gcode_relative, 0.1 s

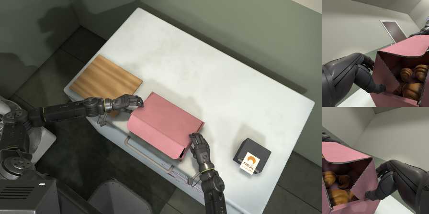R 542 -170 128, 40 65 -65, 53 41 74, 50, tips 12 8 105, 17 70 105, 3 71 105, -10 71 102, -23 71 93. L 536 115 129, 42 -63 -65, -55 39 -74, 50, tips 13 -8 104, 17 -70 106, 3 -70 105, -10 -71 102, -23 -70 93. Base. Camera 256 -202 1183, 31 21 -93, 56 -83 0

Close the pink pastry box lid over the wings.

T1 G91 G1 X4.2 Y0.6 Z-1.9 A0.9 B0.4 C-0.5 S48.6
T2 G91 G1 X-8.3 Y5.3 Z9.0 A-0.2 B0.5 C1.5 S49.7
